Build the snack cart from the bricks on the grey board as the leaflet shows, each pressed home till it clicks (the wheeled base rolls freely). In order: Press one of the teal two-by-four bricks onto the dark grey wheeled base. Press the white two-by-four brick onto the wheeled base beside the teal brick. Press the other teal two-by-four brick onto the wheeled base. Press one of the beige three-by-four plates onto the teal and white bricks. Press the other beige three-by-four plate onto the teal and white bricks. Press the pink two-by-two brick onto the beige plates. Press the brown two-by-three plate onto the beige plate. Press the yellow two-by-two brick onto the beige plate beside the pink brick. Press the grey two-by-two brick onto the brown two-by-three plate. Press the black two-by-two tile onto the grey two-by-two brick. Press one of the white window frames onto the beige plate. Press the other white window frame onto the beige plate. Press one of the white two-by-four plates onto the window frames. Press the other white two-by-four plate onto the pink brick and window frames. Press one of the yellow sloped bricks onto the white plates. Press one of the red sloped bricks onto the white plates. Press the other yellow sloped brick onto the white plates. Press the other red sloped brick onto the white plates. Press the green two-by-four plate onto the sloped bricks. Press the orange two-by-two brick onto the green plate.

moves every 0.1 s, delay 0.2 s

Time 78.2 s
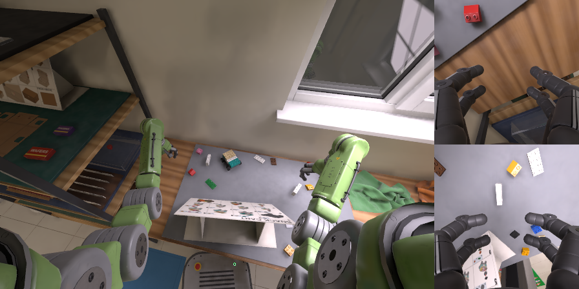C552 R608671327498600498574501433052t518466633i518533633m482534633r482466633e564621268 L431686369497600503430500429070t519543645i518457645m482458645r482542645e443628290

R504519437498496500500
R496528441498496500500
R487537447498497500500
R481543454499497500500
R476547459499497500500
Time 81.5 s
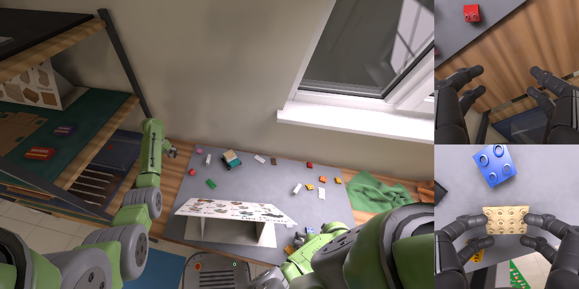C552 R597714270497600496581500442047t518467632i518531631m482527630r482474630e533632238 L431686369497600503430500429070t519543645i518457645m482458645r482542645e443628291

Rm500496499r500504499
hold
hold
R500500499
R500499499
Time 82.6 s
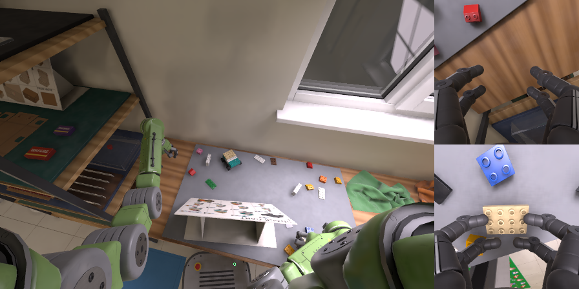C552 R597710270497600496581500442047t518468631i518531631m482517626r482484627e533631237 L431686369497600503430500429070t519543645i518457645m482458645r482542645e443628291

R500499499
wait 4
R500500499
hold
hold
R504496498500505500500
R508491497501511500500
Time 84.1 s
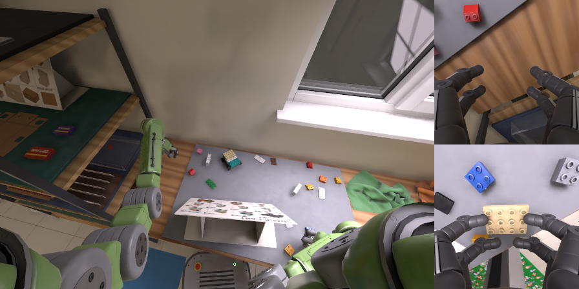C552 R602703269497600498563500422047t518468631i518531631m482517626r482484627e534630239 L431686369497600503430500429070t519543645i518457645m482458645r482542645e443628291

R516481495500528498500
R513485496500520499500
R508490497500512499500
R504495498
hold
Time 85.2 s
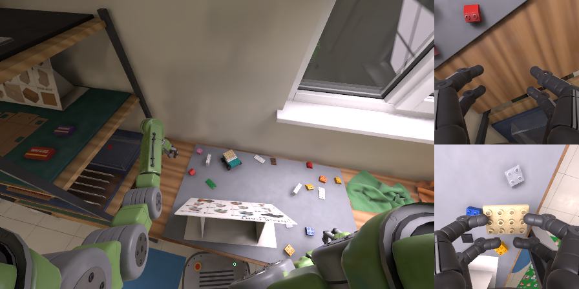C552 R612691267500600500508500400047t518468631i518531631m482517626r482484627e539630243 L431686369497600503430500429070t519543645i518457645m482458645r482542645e443628291

B540472469
R505503507499500501500 B542471468
R502501504 B536474472
B525483480
B511493491
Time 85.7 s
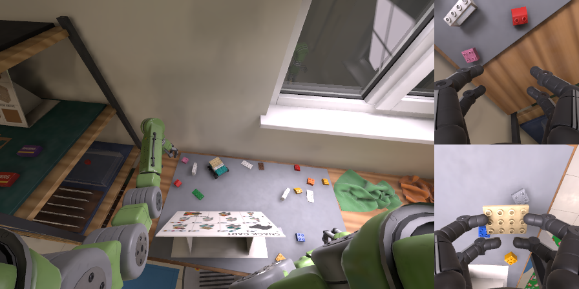C552 R613691267500600500508500400047t518468631i518531631m482517626r482484627e540630243 L431686369497600503430500429070t519543645i518457645m482458645r482542645e443628291

hold
hold
hold
hold
hold
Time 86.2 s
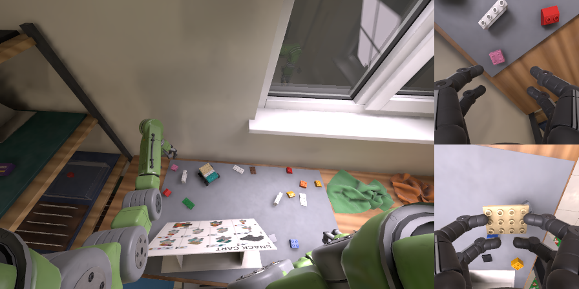C552 R612691266500600500508500400047t518468631i518531631m482517626r482484627e538630243 L430685368497600504430501429070t519543645i518457645m482457645r482542645e443629290

hold
hold
hold
hold
hold
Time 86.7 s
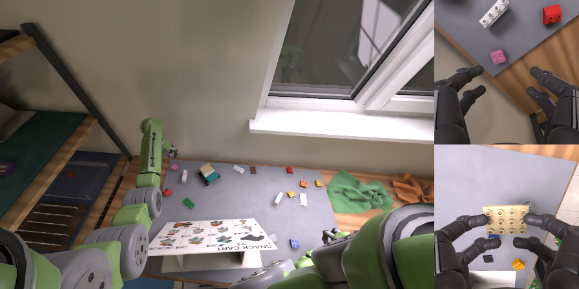C552 R612691266500600499508499400047t518468631i518531631m482517626r482484627e538630241 L430686368497600503430500429070t519543645i518457645m482457645r482542645e442628289

R500491500
R503482502
R511470504
R521462506
R537463510500496500500
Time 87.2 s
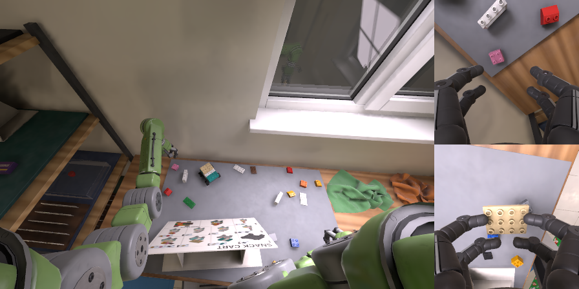C552 R613687267500600500508500400047t518468631i518531631m482517626r482484627e540629243 L431686369497600503430500429070t519543645i518457645m482457645r482542645e443628291

R548471516500491501500
R547479522500489501500
R537486528500488500500
R515491534500488499500
R493494539500487499500
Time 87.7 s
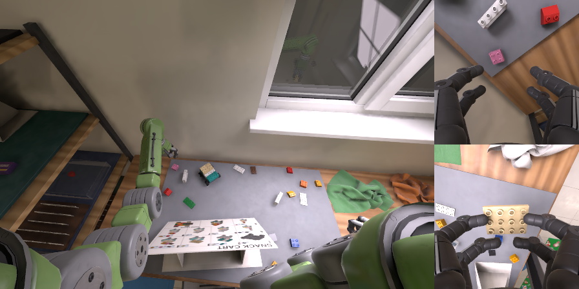C552 R633671276499600499520500402047t518468631i518531631m482517626r482484627e564622252 L431686369497600503430500429070t519543645i518457645m482457645r482542645e443628291

R472496543501484500500
R459497546501480500500
R452499548501478500500
R452499549500477501500
R453500550500476501500
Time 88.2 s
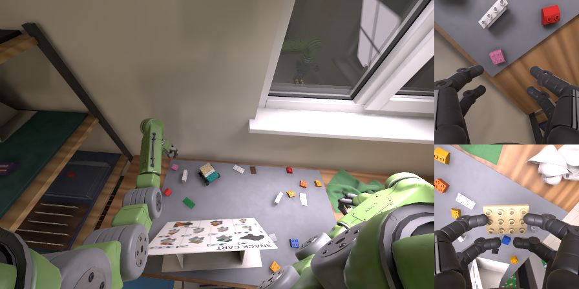C552 R626669296500600499545499410047t518468631i518531631m482517626r482484627e563621255 L430686369497600503430500429070t519543645i518457645m482457645r482542645e443628290

R452501550501475501500
R452500549501474501500
R450499547500474501500
R445499540500474501500
R440500531501474501500
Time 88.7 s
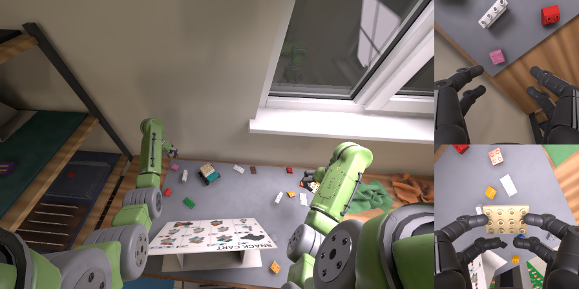C552 R601669322500600498579499439047t518468631i518531631m482517626r482484627e558620260 L431686369497600503430500429070t519543645i518457645m482457645r482542645e443628290

R435500519501474501500
R432499509500474501500
R431499501500474501500
R431500497500474502500
R431500496500475502500
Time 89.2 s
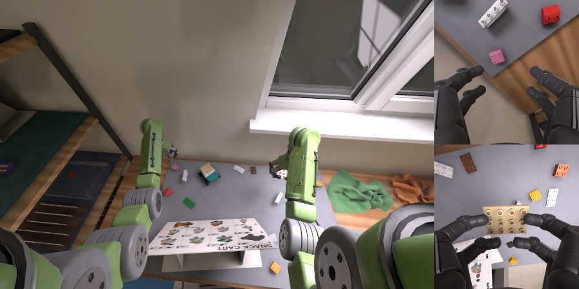C552 R569668336501600497598498482047t518468631i518531631m482517626r482484627e553619264 L431686368497600503430500429070t519543645i518457645m482457645r482542645e443628290

R431500496499476501500
R431500495499477501500
R431500496500478501500
R432502499500480501500
R433505503500481501500
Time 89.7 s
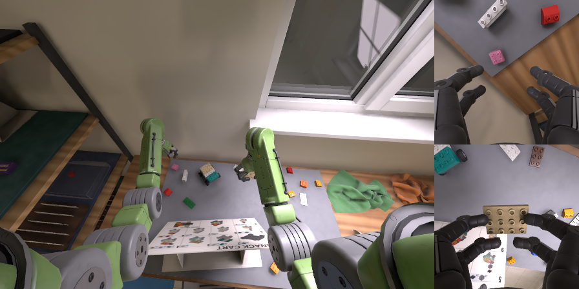C552 R533668335502600496596499526047t518468631i518531631m482517626r482484627e545619263 L431686369497600503430500429070t519543645i518457645m482457645r482542645e443628290

R441512514500483501500
R450520526500485501500
R463531535500490501500
R474541538500494501500
R485545528
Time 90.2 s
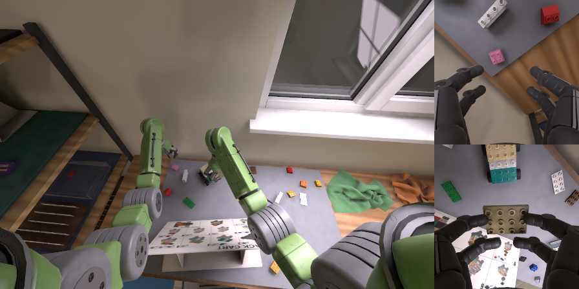C552 R501674341504600496582499557047t518468631i518531631m482517626r482484627e534619275 L431686369497600503430500429070t519543645i518457645m482457645r482542645e443628290

R493543516
R499532505
R501520501
R502509500
hold
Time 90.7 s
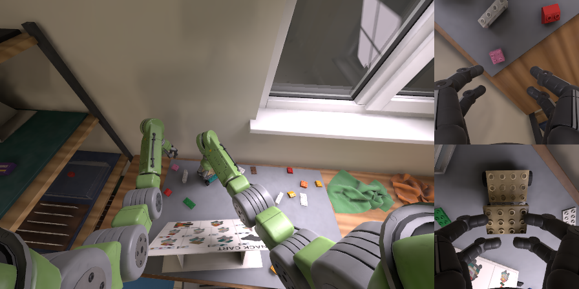C552 R492694352504600495579499561047t518468631i518531631m482517626r482484627e526621287 L431686368497600503430500429070t519543645i518457645m482457645r482542645e443628289

R502501499501500501500
hold
hold
hold
hold
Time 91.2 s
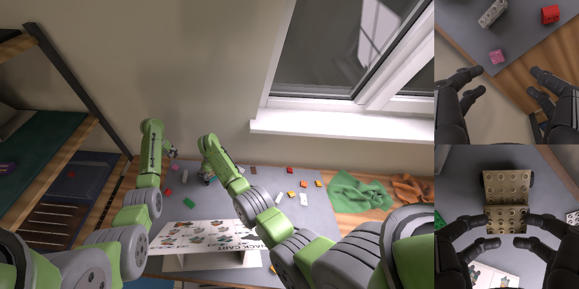C552 R493697353503600497579500561047t518468631i518531631m482517626r482484627e527623287 L431686368497600503430500429070t519543645i518457645m482457645r482542645e443628290

hold
R501498500
hold
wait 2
R502500497
R504500496
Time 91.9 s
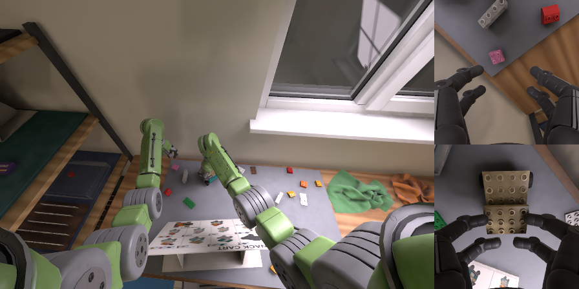C552 R493697353503600497579500561047t518468631i518531631m482517626r482484627e527623287 L431686368497600503430500429070t519543645i518457645m482457645r482542645e443628290

R504501496500501499500
R503502497
R502504498
R501506499
hold
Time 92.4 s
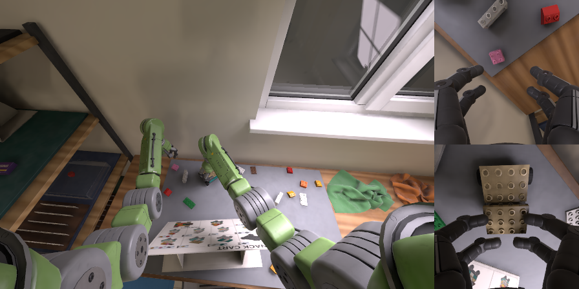C552 R494698352504600497580499560047t518468631i518531631m482517626r482484627e527623286 L431686368497600503430500429070t519543645i518457645m482457645r482542645e443628290

hold
hold
R501500498
hold
R500500499500499500500
R500500499
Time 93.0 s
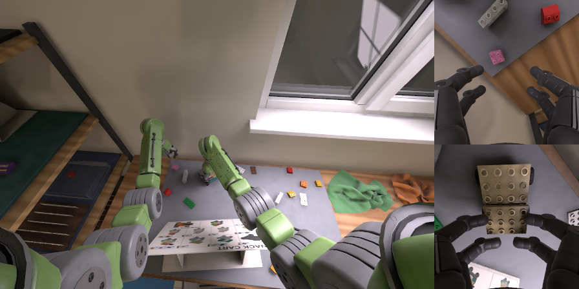C552 R494699352504600497580499560047t518468631i518531631m482517626r482484627e527624286 L431686368497600503430500429070t519543645i518457645m482457645r482542645e443628290

R500501499500499501500
R501501499
R501501500
R500502500
R500503500
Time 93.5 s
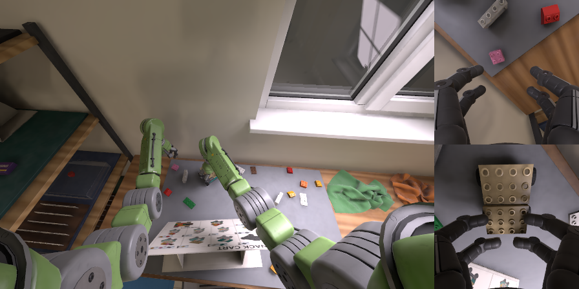C552 R494700352503600496579500561047t518468631i518531631m482517626r482484627e527624286 L431686368497600503430500429070t519543645i518457645m482457645r482542645e443628290

R501504499
hold
hold
hold
R502502497t500506498i500490496
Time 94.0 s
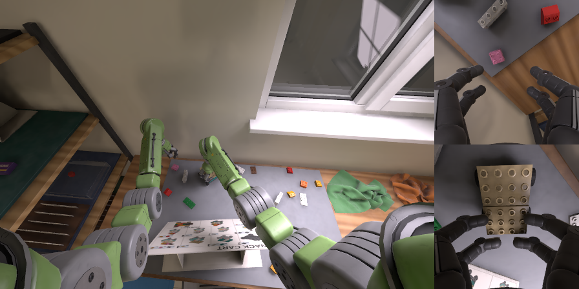C552 R493701353503600497579499561047t518468631i518531631m482517626r482484627e527624287 L431686369497600503430500429070t519543645i518457645m482457645r482542645e443628290

R502501497t500502499i500496499
R502500498t500499501i500501500m500501500r500499500
R501498498t500499502i500501501m500502500r500498500
R501496498t500498504i500503502m500503500r500497500
R500495499t500498504i500503503m500503500r500497500
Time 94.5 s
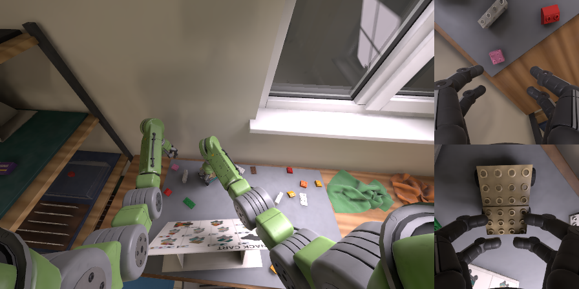C552 R493701352503600497579500561047t518468631i518531630m482517626r482484627e527624287 L431686368497600503430500429070t519543645i518457645m482457645r482542645e443628290

R499496501501500501500t500496505i500503503m500503500r500497500
R498498503502500502500i500501500
R498499504502500502500t500499500i500499499m500509502r500491502
R498499504502500502500t500502498m500511505r500488505
R498499503502500502500t500503496m500510505r500489505
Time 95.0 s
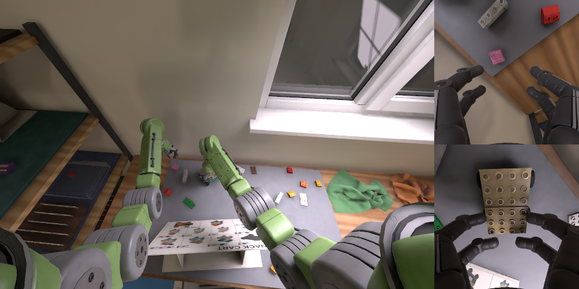C552 R493699353502600498579500561055t518464637i518535634m482521626r482480627e527624286 L431686368497600503430500429070t519543645i518457645m482457645r482542645e443628290

Rm500506504
R501499499m500503502
Rm500502501r500498501
Rt500504497i500497498m500498498r500502498
Rt500509498i500491498m500492498r500508499
R501500498t500512498i500488498m500489498r500512498
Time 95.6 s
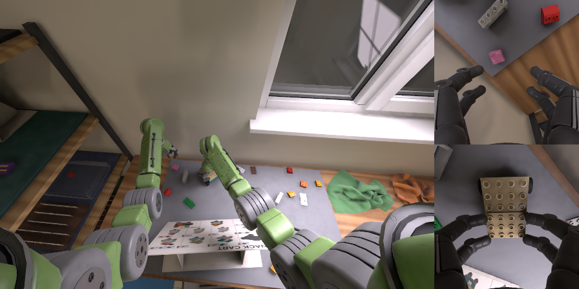C552 R492699354500600500579500561051t518467633i518533632m482532633r482467632e527624286 L431686368497600503430500429070t519543645i518457645m482457645r482542645e443628290

Ri500489500m500489500r500512500
Ri500489500m500490500r500510500
Ri500495500m500495500r500505500
Ri500496500m500496500r500504500
Rt500501500i500498500
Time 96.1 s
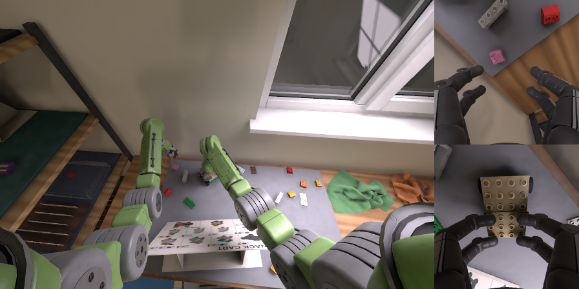C552 R492699354500600500579500561025t518479630i518520631m482520631r482480631e528624286 L431686368497600503430500429070t519543645i518457645m482457645r482542645e443628290

Rt500503500m500498500
Rt500502500m500499500
Rt500502499i500496498m500496498r500504498
Rt500502500i500499500m500499500r500500499
Rt500502500i500497499m500497499r500503499
R501499499i500502501m500502501r500498501
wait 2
Rm500501500
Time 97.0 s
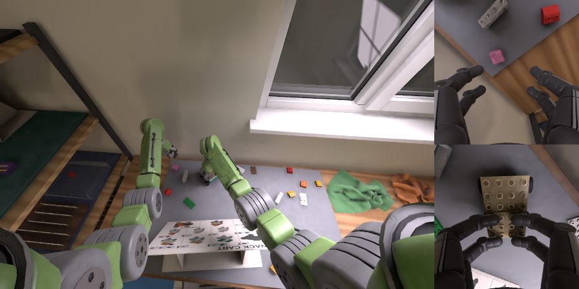C552 R492699354500600500579500561016t518484630i518516631m482516631r482484630e528624286 L431686368497600503430500429070t519543645i518457645m482457645r482542645e443628290

R501500498
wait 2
R501499499
R501501499
R501502499
R501505498
R501507498
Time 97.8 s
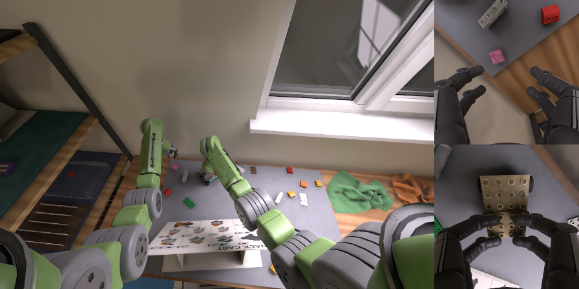C552 R492700354500600500579500561016t518484630i518516631m482516630r482484630e528625286 L431686368497600503430500429070t519543645i518457645m482457645r482542645e443628290

R502510497
R503513496t500500501
R503515495m500501502r500499502
R503518495
R504521495
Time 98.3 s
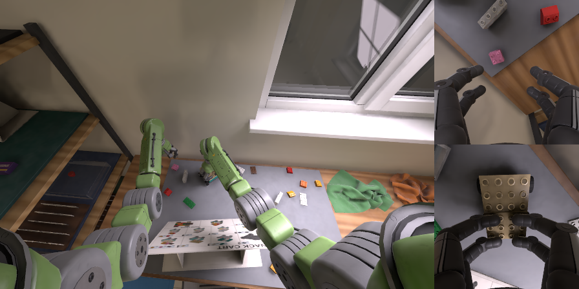C552 R492701355499600501579500561014t518485629i518515629m482515629r482485629e528625287 L431686369497600503430501429070t519543645i518457645m482457645r482542645e443628291

R504522494t500501501i500497500m500498500r500502500
R505521493t500504499i500493498m500494499r500506499
Rt500505499i500492497m500492498r500508498
R505516493i500494499
R505511495t500501502i500498501m500497502r500503502
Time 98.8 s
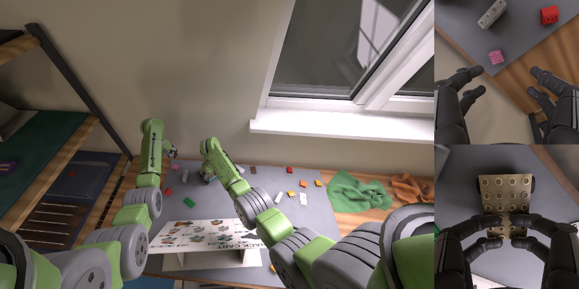C552 R491702356499600502579500561010t518487627i518513627m482513626r482487626e527625288 L431686369497600503430501429070t519543645i518457645m482457645r482542645e443628292

R504505497t500497504i500502503m500502504r500498504
R504501498t500496505i500505505m500505505r500496505
R503498498t500496504i500506504r500495504
R502495498t500496503m500506503r500495503
R500495498i500504502m500504502r500496502
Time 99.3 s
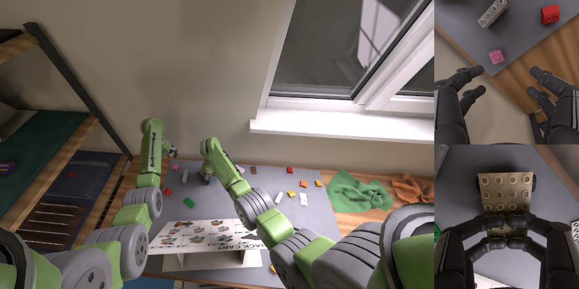C552 R492702354499600500579500561001t518490626i518507626m482507626r482492626e528625287 L431686369497600503430500429070t519543645i518457645m482457645r482542645e443628291

R500495499t500498501i500503501m500503501
R500495499t500497502i500504502m500504502r500496502
R501494499
hold
R501498499
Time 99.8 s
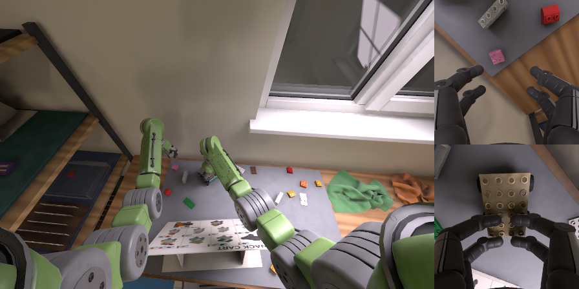C552 R492700354500600500579500561012t518486630i518514629m482514629r482486629e528625286 L431686368497600503430500429070t519543645i518457645m482457645r482542645e443628290

hold
R501498499 L501500499500502500500t500496495i500504495m500504495r500496495
R500494499 L502504501501506501500t500492490i500509487m500509487r500491487
R504489500500501500500 L504509503501513501500t500489486i500511486m500511486r500489486
R514484503500504500500 L506514505502523501500t500490489i500510490m500510490r500490490
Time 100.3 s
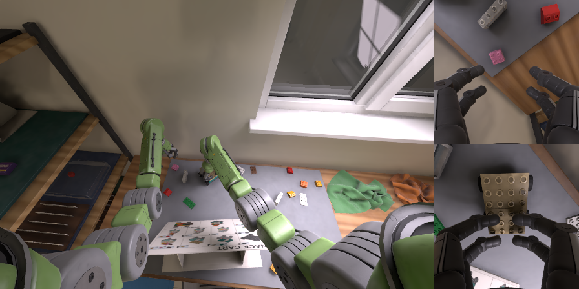C552 R492699354500600500579500561016t518484631i518516631m482516631r482484631e528625286 L431686369497600503428500431064t519540643i518460643m482460643r482540643e443628290

R528483506500510500500 L507517506503532502500t500493494i500505496m500505496r500495496
R544487508500522500500 L508519506504536502500t500497499i500503499m500503499r500497499
R556492508500533500500 L508519506505538501500t500497500i500504500m500504500r500496500
R561496502500538500500 L507518507505539501500t500503504i500502500m500502500r500498500
R558499495500537500500 L507518507505538501500t500501501i500508498m500508498r500492498
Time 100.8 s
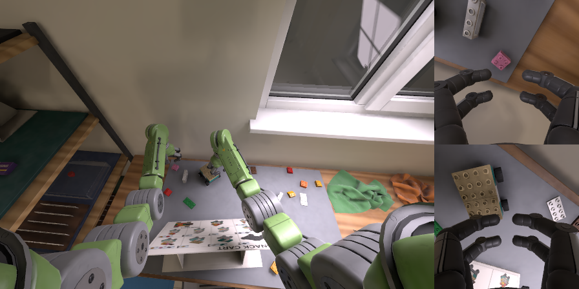C552 R506692357499600500591500542016t518484631i518516631m482516631r482484631e533624285 L434695372498600509403501474040t519528631i518472631m482472631r482528631e444630290

R550500487500529499500 L506517506505535500500t500499499i500501500m500501500r500499500
R539500483499519499500 L505516505504529499500t500494497i500504499m500503499r500497499
R525500485499509499500 L504511504503520499500t500497499i500498501m500498501r500502501
R513499490500503499500 L503507502501512500500t500498500
R506500495 L501504500501505500500
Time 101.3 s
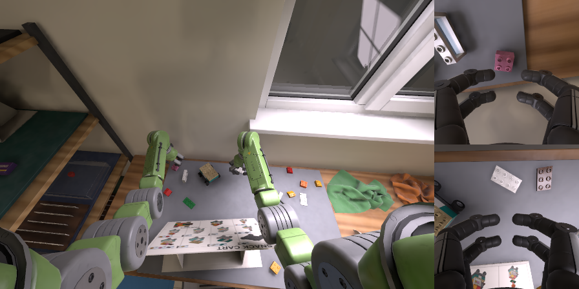C552 R532691353499600500600501491016t518484631i518516631m482516631r482484631e544629276 L437705377507599515407501536032t519525631i518477630m482477630r482523630e443630291

hold
hold
hold
hold
hold
R499499499 L501498499
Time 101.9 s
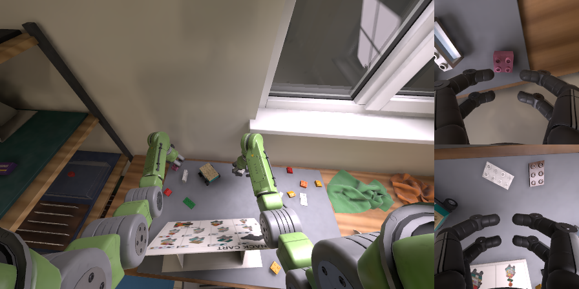C552 R534691351500600500600500490016t518484631i518516631m482516631r482484631e545629274 L437706377507598516408500540034t519525631i518475631m482475631r482525631e443629291

hold
hold
R500500499 L502502498
L503505497
L504508496500501500500
L503509497
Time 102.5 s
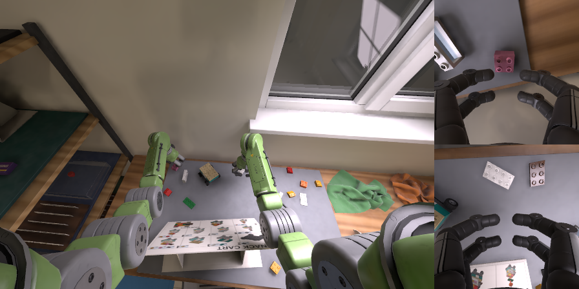C552 R534691351500600500600500490016t518484631i518516631m482516631r482484631e545629274 L438706377507598516408500540034t519525631i518475631m482475631r482525631e443629291

L502509498
L501508499
L500505499
L500504498
hold
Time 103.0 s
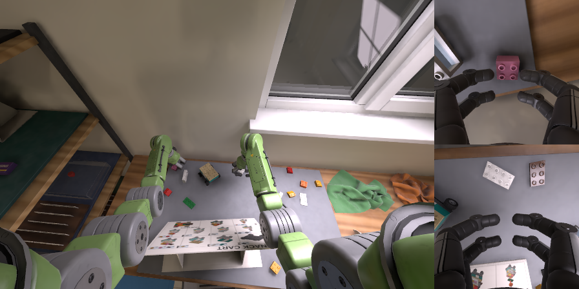C552 R534691351500600500600500490016t518484631i518516631m482516631r482484631e545629274 L439711376507598516409500541034t519525631i518475631m482475631r482525631e444629292

hold
hold
Lt500494500i500506500m500506500r500494500
L500499500t500488500i500511500m500511500r500489500
Lt500498499i500503499m500502499r500498499
Lt500499498i500504497m500503498r500497498
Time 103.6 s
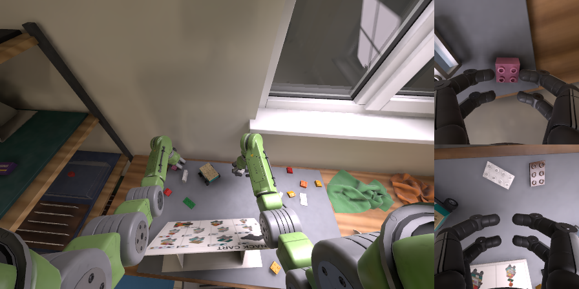C552 R534691351500600500600500490016t518484631i518516631m482516631r482484631e545629274 L439712376507598516409500541026t519520631i518478631m482480631r482520631e443629292

Li500505496m500500498r500500498
L500499500t500496499i500506498m500503499r500497499
Lt500496499
hold
L500499499
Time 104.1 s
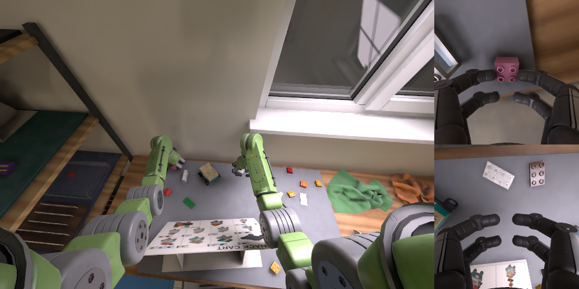C552 R534691352500600500600500490016t518484631i518516631m482516631r482484631e544629274 L439712376507598516409500541026t519520630i518479630m482483629r482517629e443629292

L500498499i500506498m500501500r500499500
L500494499
L500489499t500495498i500508497m500503499r500497499
L500486498t500494498i500509497m500504499r500496499
L500485498t500493497i500510496m500504498r500496498
L501488499t500492497i500512496m500504499r500496499
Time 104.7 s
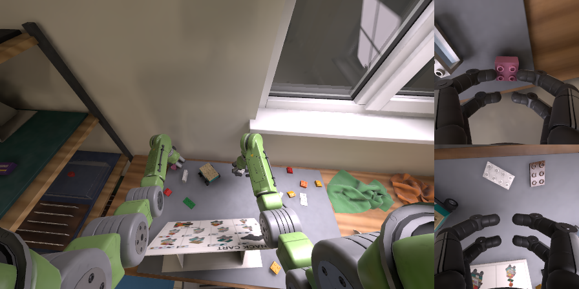C552 R534691351500600500600500490016t518484631i518516631m482516631r482484631e545629274 L439709376507598516409500541025t519520631i518479630m482485628r482515628e444629292

L501494499
Lt500491495i500513494m500503499r500497499
hold
hold
hold
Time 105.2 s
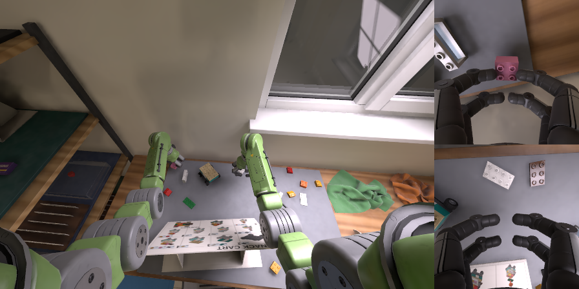C552 R534691351500600500600500490016t518484631i518516631m482516631r482484631e545629274 L439705376507598516409500541025t519520632i518479631m482490627r482510627e444630291

L504494498
L509487496500498500500
L518476494500491500500
L526468492500482500500
L534465490500472500500
L539467488499465499500
